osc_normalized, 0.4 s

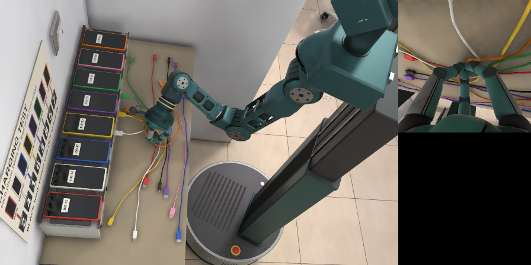R 431 155 23, 3 26 -97, -11 -96 -26, 1, tips 0 -8 155, 8 5 154, -7 4 155. Base. Camera 205 733 1228, 7 -49 -87, -89 -41 17

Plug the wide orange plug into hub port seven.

[0.000, 0.000, 0.012, 0.000, 0.000, 0.000, 1.00, 0.000, 0.006, -0.005, -0.008, -0.007, -0.007, 0.009, -0.008, -0.007, 0.000, 0.000, 0.000]
